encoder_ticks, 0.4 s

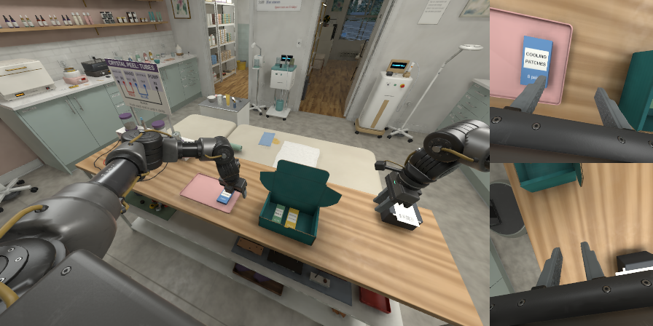R joints 98 24 -111 65 -70 22 43, 643 -247 235, 0 18 -98, 100 0 0, 30. L joints 77 37 -96 87 -65 -20 134, 596 280 99, 26 -2 -97, -5 -100 0, 76. Torso joints 880. Base. Camera 128 34 735, 70 30 -65, 40 -92 0
3169,2325,784,2785,1248,2300,2533,30,2920,2464,958,3039,1311,1815,3576,76,880,0,0,2048

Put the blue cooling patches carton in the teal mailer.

3168,2326,784,2785,1248,2300,2533,30,2882,2530,961,2971,1375,1840,3473,76,880,0,0,2048
